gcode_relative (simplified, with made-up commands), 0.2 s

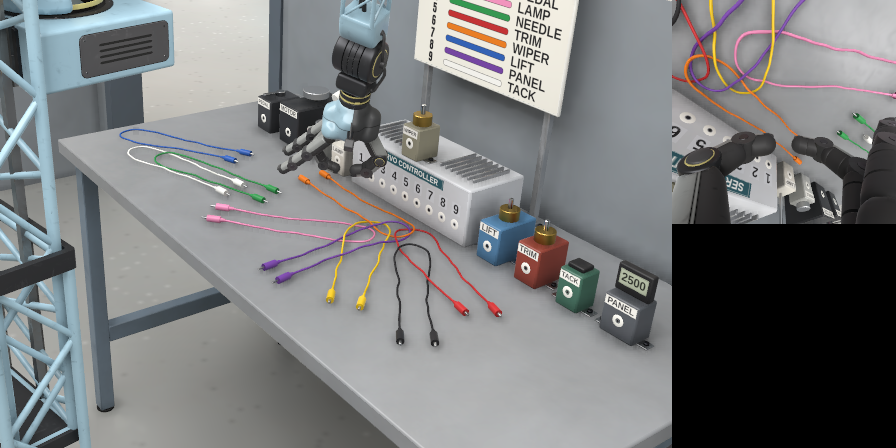R 695 28 100, 15 23 -96, -62 78 9, 18, tips 0 -22 158, 30 121 160, 0 19 160, -30 121 160. Camera -596 -1159 866, 65 61 -45, 70 -72 4

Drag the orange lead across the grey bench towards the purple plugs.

G91 G1 X13.2 Y42.4 Z-3.9 A-0.2 B0.0 C11.8 S18.3
